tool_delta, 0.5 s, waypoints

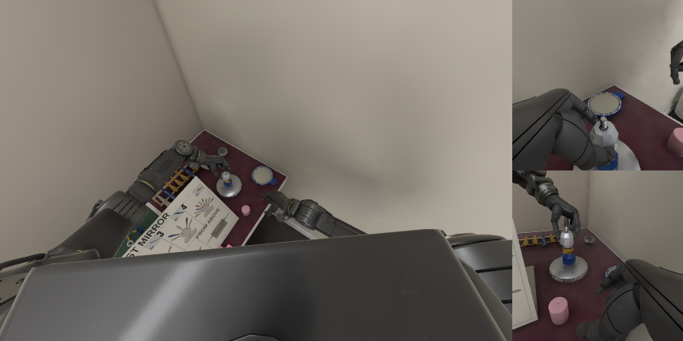R 36 659 207, -56 82 -11, -19 0 98, 28, tips 13 11 105, 12 67 106, 6 36 63, -9 34 56, -18 33 50. L -136 662 347, 37 81 -45, -78 0 -63, 17, tips 13 -18 104, 12 -59 105, 6 -38 52, -9 -36 47, -18 -35 42. Base. Head -5 61. Camera 782, 0 88 48, 100 0 0

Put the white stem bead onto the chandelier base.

R500500500t500501500i500500500m500500500r500501499l500500500 L499500501500500500486t500496499i500504499m500500500r500500500l500500500 B500500500
